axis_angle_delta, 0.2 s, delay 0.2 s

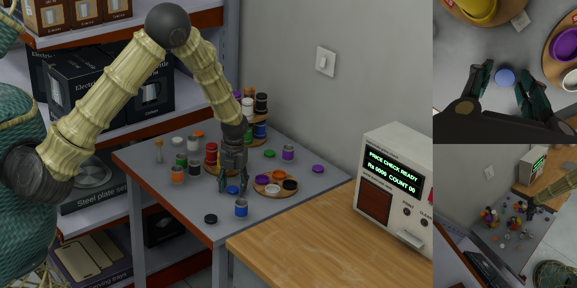R 654 -365 22, 0 0 -100, 44 -90 0, 55. Base. Camera -626 -1546 1223, 61 60 -51, 70 -71 1

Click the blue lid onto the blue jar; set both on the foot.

position: 0.0 0.0 -0.1; rotation: -0.69 -0.72 0.00 0.5; gripper: 1.6
base: 0.0 0.0 0.0
